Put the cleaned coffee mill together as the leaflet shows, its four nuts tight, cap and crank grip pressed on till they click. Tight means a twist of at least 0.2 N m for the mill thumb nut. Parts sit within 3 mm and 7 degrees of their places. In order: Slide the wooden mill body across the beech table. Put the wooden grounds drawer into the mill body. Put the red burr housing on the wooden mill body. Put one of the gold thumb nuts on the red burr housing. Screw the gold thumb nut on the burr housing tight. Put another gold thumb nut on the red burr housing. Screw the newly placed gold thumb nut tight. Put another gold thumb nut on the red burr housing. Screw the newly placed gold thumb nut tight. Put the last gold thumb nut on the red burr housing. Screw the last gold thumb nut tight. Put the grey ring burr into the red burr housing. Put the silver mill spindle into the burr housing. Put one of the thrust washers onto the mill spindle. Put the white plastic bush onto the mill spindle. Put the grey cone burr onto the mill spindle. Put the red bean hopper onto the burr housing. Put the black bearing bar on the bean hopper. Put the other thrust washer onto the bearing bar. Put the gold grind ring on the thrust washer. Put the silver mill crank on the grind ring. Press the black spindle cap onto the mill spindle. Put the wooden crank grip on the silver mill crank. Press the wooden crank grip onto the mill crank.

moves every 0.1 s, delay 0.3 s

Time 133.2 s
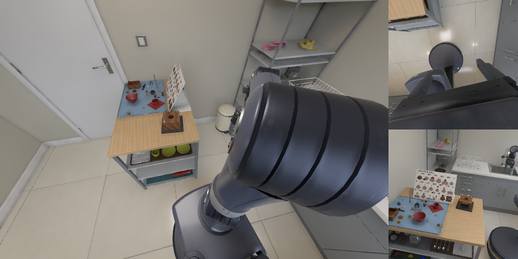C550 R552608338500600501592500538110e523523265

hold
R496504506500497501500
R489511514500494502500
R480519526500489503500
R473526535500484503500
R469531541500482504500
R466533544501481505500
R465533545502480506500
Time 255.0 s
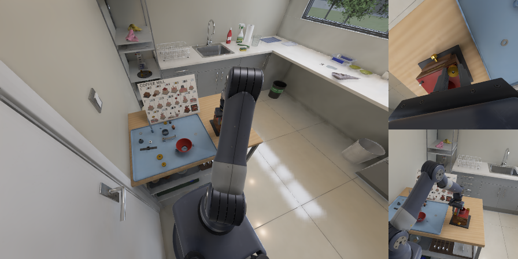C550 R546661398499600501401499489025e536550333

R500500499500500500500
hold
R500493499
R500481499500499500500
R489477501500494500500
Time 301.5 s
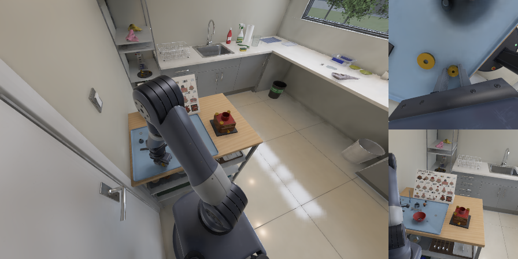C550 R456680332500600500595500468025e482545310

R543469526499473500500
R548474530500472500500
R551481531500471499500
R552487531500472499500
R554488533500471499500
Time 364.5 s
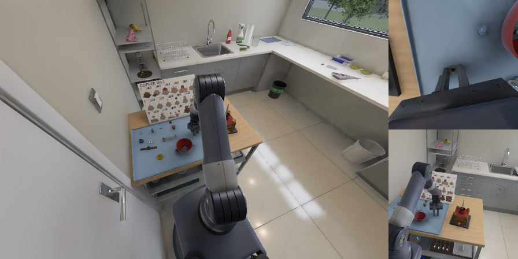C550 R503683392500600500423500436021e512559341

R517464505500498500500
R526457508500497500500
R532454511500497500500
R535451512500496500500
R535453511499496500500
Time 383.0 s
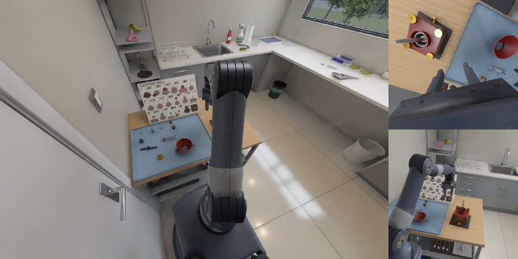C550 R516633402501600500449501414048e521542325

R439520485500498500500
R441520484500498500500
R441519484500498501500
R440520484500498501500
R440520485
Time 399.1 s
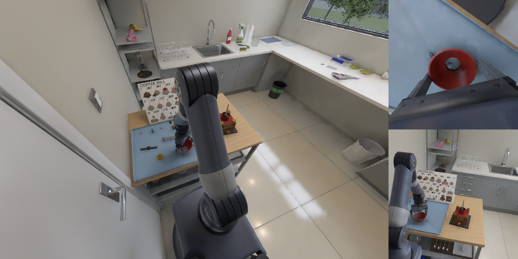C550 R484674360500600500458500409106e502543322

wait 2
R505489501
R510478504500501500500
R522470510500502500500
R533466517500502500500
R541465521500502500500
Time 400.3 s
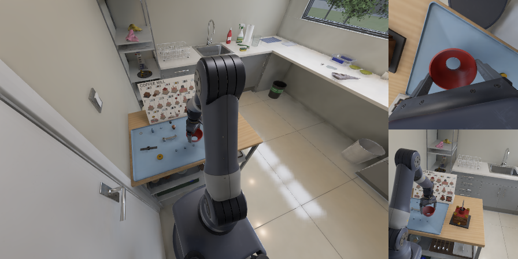C550 R505653371499600500454499411103e518535313

R545468523500503499500
R545467523500502499500
R545468522500502499500
R546469523501503500500
R547472524500503500500
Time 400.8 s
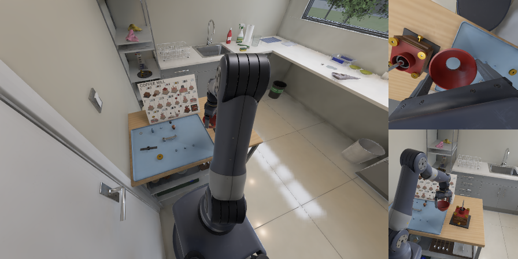C550 R529636384500600500449499414103e528534313

R547475523500503500500
R545479522500503499500
R541483520
R529489514501501500500
R520492509501501500500
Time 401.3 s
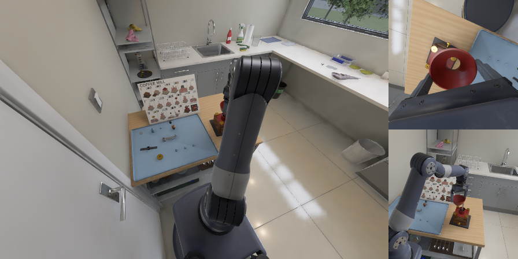C550 R555620397499600500445499417103e538540320

R509495504
hold
hold
hold
hold
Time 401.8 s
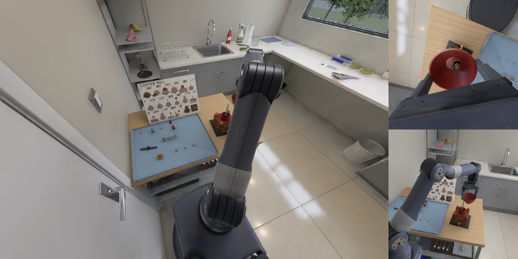C550 R567615404500600500443500418103e542544325

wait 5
R490500505
R480501512
R472503518
R471507519
R479520513500500500500
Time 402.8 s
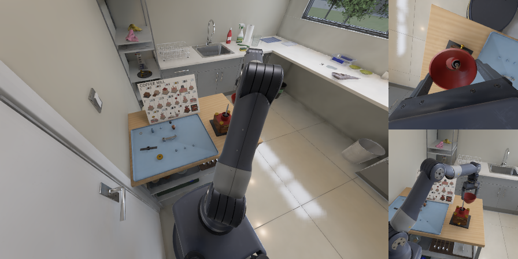C550 R563616405500600500443500418103e540545327

R491532505
R498537500500500500500
R500538499
R500536499
R500530499
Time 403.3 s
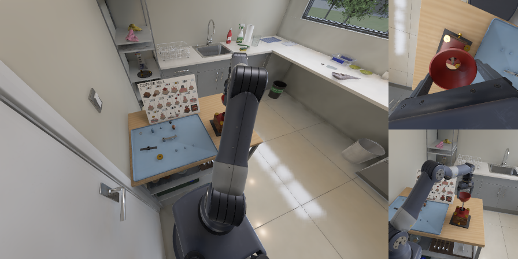C550 R553627412500600500443500418103e537550333

R500522498
R500513498
R500508498
R500506499
hold
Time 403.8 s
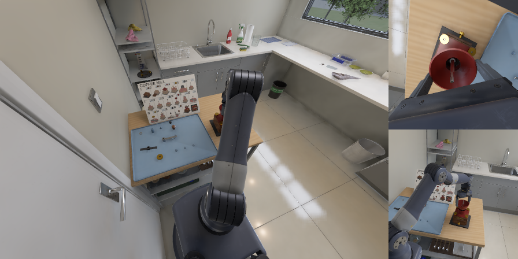C550 R553643412500600500443500418103e538554336

hold
R500500499500500500510
hold
hold
hold
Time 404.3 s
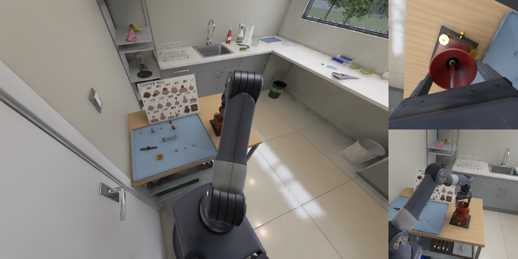C550 R553646412500600500443500418103e538554337

R500496499
R500485499
R500471499
R499455499
R493448497500499500460
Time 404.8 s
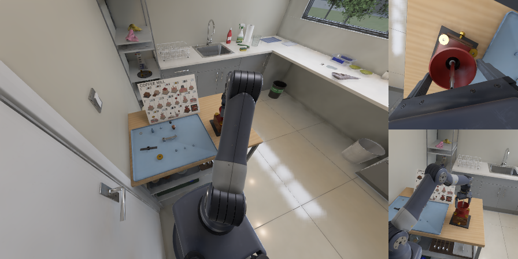C550 R553643412500600500443500418110e538554336

R473463489499495500460
R452487480499492500460
R441507477500490500460
R442516476500490500460
R442521476500490500460
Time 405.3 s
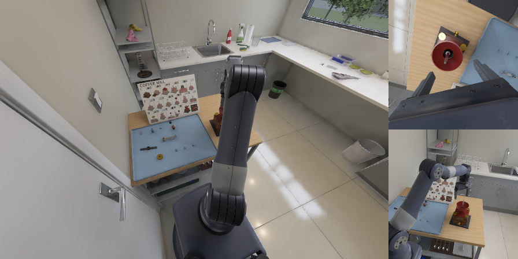C550 R545625409500600499447499415092e535547330

R443522477500490500468
R443522477500490501500
R443522477500490501500
R444522478500490501500
R443522477500490501500
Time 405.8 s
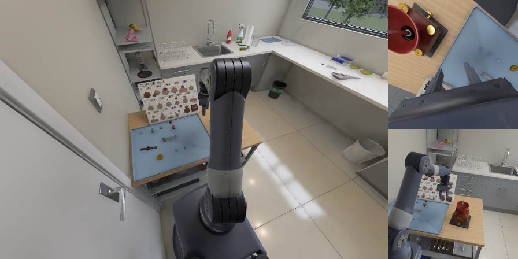C550 R513635396501600500465500406047e521540322

R444522477500490501500
R443523477500490500500
R443523477500490500500
R444522477500490501500
R443523477500490501500
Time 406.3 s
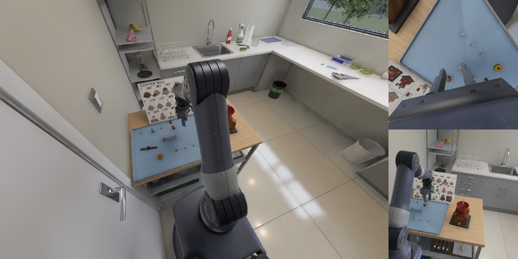C550 R482648384501600500483500401038e508541320

R443523477500490501500
R443522477500490501500
R445521477500491501500
R446521478500491501500
R451520480500492501500
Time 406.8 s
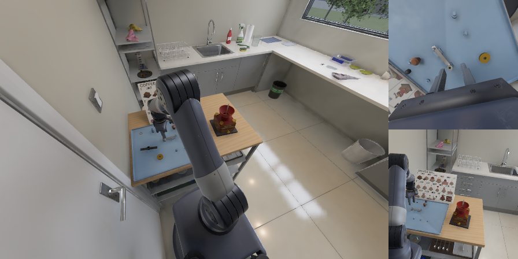C550 R448662370501600500504500400038e487549320

R464515485500495501500
R478509491
R490503496
hold
hold
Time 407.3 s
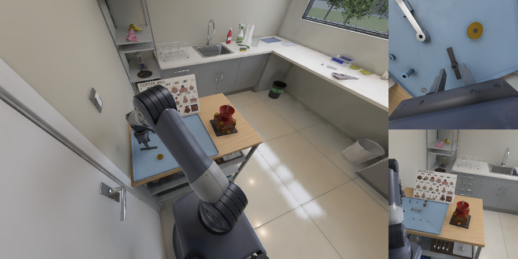C550 R426671361501600500515500401038e472558318

hold
hold
hold
R503498500
hold
R502499500
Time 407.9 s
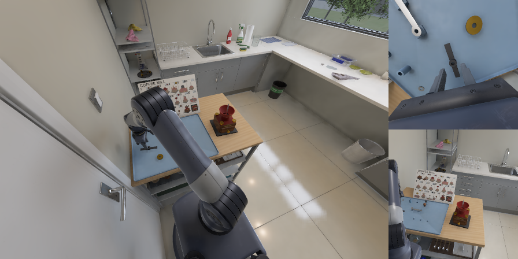C550 R424671361500600500515500401038e472559318

hold
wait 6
R501508499500499500500
R501516499
R501519499
R501517499
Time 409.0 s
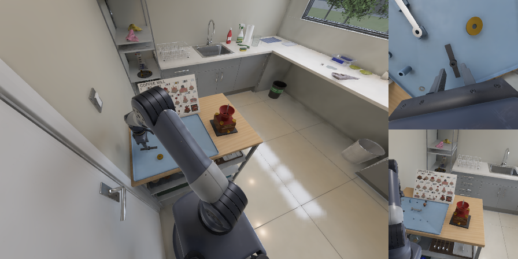C550 R425672361500600500515500401038e472559319

R501514500
R501510500
R501505500
hold
hold
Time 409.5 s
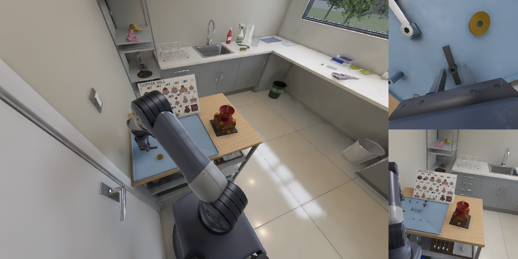C550 R425681361501600500516500401038e469564321

R501499499500500501472
hold
R501499499500500500500
hold
hold
R502499500
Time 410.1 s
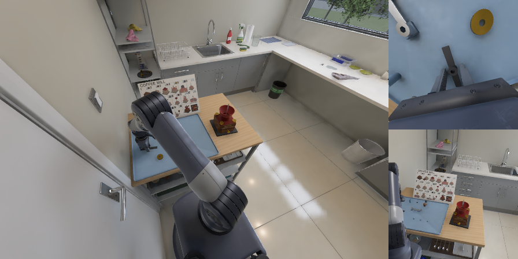C550 R425682361500600500516500401024e469565321

hold
hold
hold
R506489501
R514478504
R529472510
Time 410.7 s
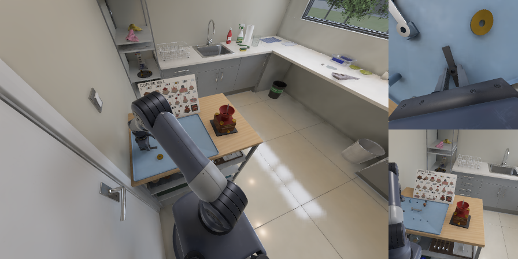C550 R425682361500600500516500401021e469565321

R542472515500499500500
R549472518
R553473518500499500500
R554474518
R554473519500499499500
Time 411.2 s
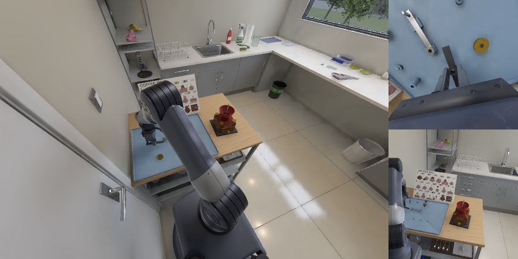C550 R442669367500600500517500401021e482553321

R553474519500498499500
R554474519
R555474518500499500500
R553474518
R554474519500499499500
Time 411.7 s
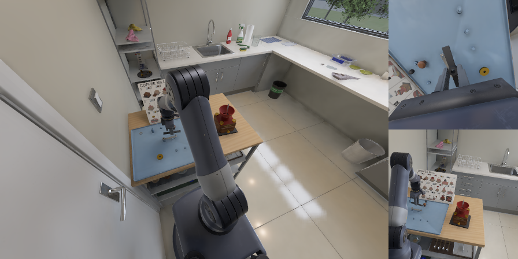C550 R471655378500600500519500402021e500543320

R554475519
R554474519500499500500
R553474518500499500500
R554475518500499499500
R554475519500498499500
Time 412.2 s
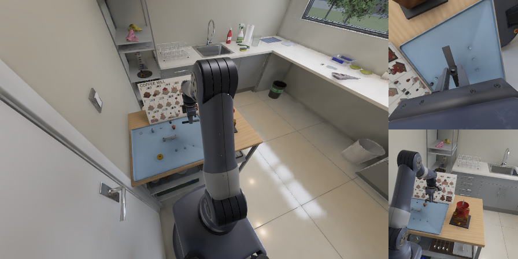C550 R500641388499600500521500402021e515538319

R553475518
R554475518500499500500
R554478518
R554484518500499500500
R553491518
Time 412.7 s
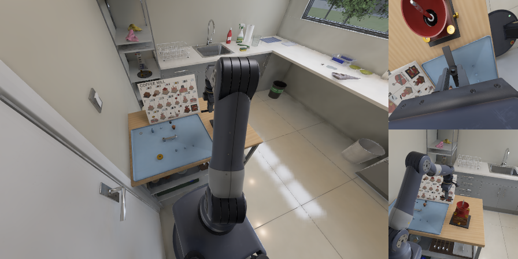C550 R529627399500600500524500403021e527539321

R547498516500499499500
R535501512
R523502507
R510501502
R503500500
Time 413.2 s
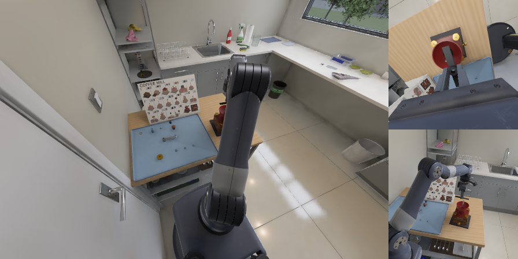C550 R553623408500600500526500403021e536545327

hold
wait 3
R499499499
R498499498
hold
hold
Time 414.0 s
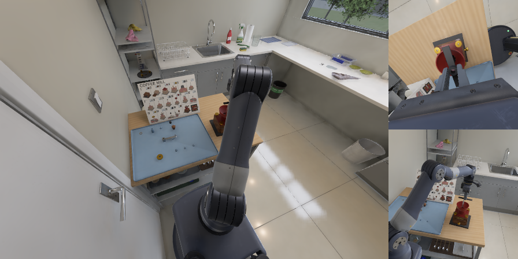C550 R557624409500600500526500403021e539547330

hold
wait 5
R494505504
R490510508
R492512506
R497509502
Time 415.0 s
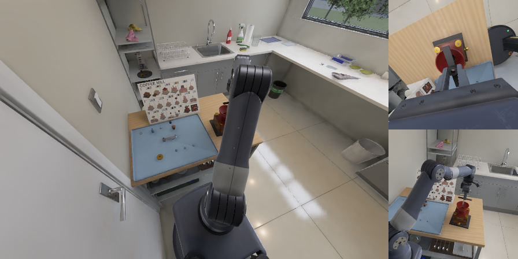C550 R556625410500600500526500403021e538548331

R500508499501501501500
R500509499
R500512499500500500500
R499516499
R499517499
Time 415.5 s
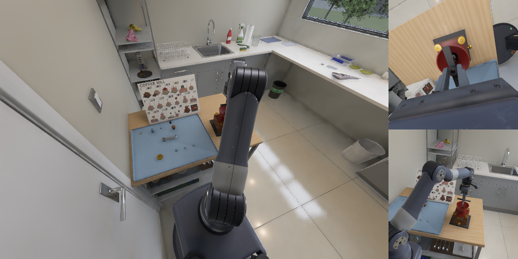C550 R554631412499600500525500403021e538550333

R500517499
R500513499
R500509499
R500504499
hold
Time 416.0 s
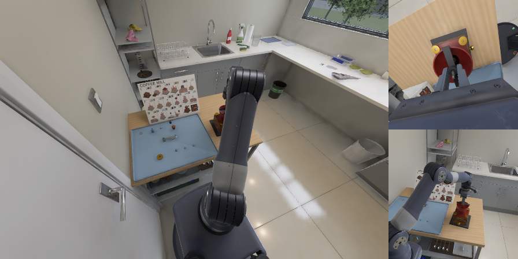C550 R554640412500600500525500403021e538552335

hold
hold
R500499499500500500513
hold
hold
hold
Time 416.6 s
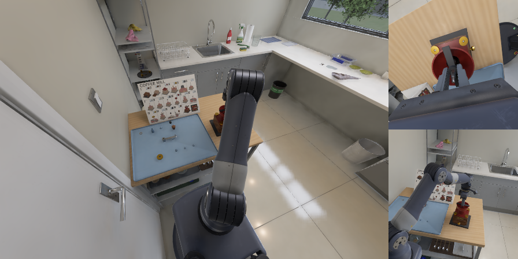C550 R554641412500600500525500403022e538553335

R500498499
R500487499
R499473499
R495460498500497500500
R486456498501494500504
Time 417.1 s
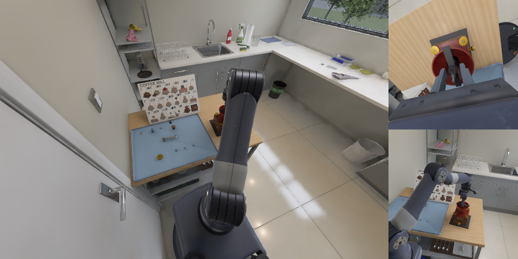C550 R554639412500600500525500403034e538552335

R467478496501489500500
R448503494501485500500
R439517493501483500500
R440519492501482500500
R440519492502482500500
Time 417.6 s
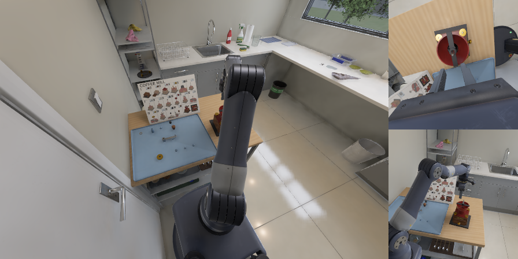C550 R540626410500600502540501408038e531546329

R442518493502483500500
R440519493501482500500
R440520493501482500500
R442519493502483500500
R440519492502482500500
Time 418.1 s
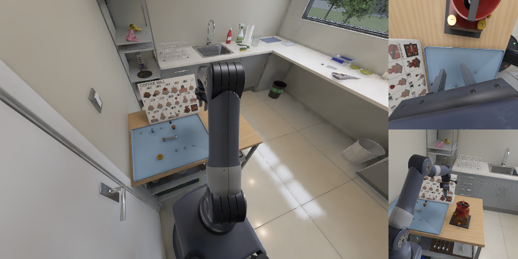C550 R510636407500600504566503425038e520544328

R441519492502482500500
R441519493502483500500
R441519492501483500500
R440519492501483499500
R441519493502483499500
